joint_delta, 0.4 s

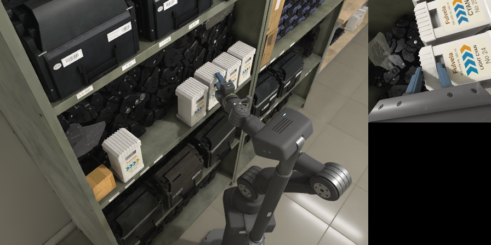R joints -39 -34 120 -81 24 -9, 347 148 179, 97 26 -1, -1 0 -100, 37. Camera -720 351 1141, 65 -4 -76, -5 -100 0

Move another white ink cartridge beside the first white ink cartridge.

R500500489510501490490
